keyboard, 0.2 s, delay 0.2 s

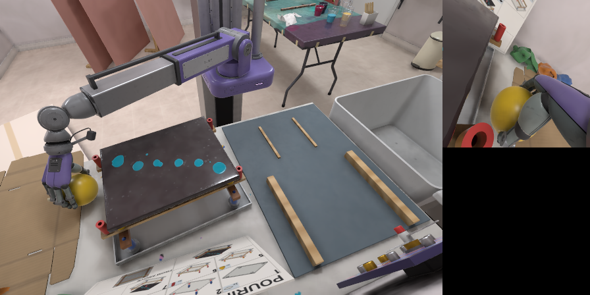R -460 570 317, 0 100 0, -2 0 -100, 89, tips 15 -5 122, 21 99 120, 4 98 122, -13 96 119, -28 95 102. Base. Camera 639, -2 76 64, 100 3 0

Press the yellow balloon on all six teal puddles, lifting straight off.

> d9 r32 w1 x15
